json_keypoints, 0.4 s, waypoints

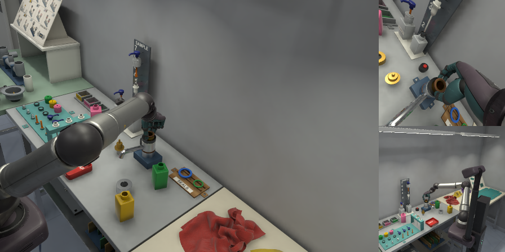R 614 -83 141, 2 1 -100, 96 28 2, 34, tips 15 22 124, 24 71 125, 6 71 125, -9 41 57, -21 41 53. Base. Camera -160 -702 857, 72 41 -55, 56 -82 13
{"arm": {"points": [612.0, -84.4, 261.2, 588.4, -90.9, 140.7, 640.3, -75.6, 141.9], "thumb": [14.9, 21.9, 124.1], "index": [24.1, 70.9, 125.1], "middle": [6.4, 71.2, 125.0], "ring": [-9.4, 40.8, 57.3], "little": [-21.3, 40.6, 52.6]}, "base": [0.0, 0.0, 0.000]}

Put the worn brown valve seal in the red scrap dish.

{"arm": {"points": [608.0, -80.8, 287.1, 591.8, -85.6, 166.7, 629.5, -73.6, 167.6], "thumb": [17.9, 40.9, 120.0], "index": [22.8, 62.3, 123.2], "middle": [6.2, 61.6, 121.9], "ring": [-10.4, 41.6, 56.7], "little": [-21.3, 41.4, 50.9]}}
